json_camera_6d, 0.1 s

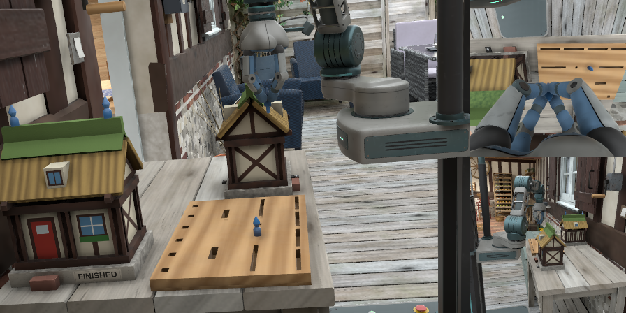R 72 -138 1213, 8 96 25, -77 22 -60, 5, tips 0 -10 158, 13 0 157, 0 13 157, -11 0 157. Base. Camera 460, -10 -96 -25
{"arm": {"position": [0.072, -0.138, 1.213], "rotation": [0.630, 0.144, -0.763, -0.772, 0.221, -0.596], "gripper": 0.005, "thumb": [0.000, -0.010, 0.158], "index": [0.013, 0.000, 0.157], "middle": [0.000, 0.013, 0.157], "ring": [-0.011, 0.000, 0.157]}, "base": [0.000, 0.000, 0.000]}

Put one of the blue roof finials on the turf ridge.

{"arm": {"position": [0.078, -0.177, 1.252], "rotation": [0.637, 0.144, -0.757, -0.766, 0.230, -0.601], "gripper": 0.000, "thumb": [0.000, 0.000, 0.152], "index": [-0.003, 0.000, 0.149], "middle": [0.001, -0.002, 0.149], "ring": [0.004, 0.000, 0.148]}, "base": [0.000, 0.000, 0.000]}
